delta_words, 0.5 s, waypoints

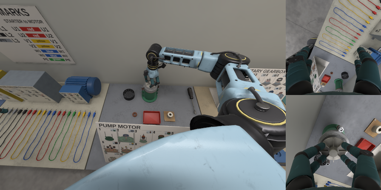R 55 513 431, 0 100 0, 47 0 -88, 37, tips 18 -27 130, 19 27 130, -19 27 130, -19 -27 130. L -495 331 77, 0 100 0, -44 0 90, 112, tips 19 66 131, 19 -66 131, -19 -66 131, -19 66 131. Base. Head -26 57. Camera 684, 0 84 54, 100 0 0

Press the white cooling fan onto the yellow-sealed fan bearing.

R up 2 tipaway 0 close 6t500499500i500500499m500500499r500500499 L right 1 up 1 tipaway 0 B500500500 E501500
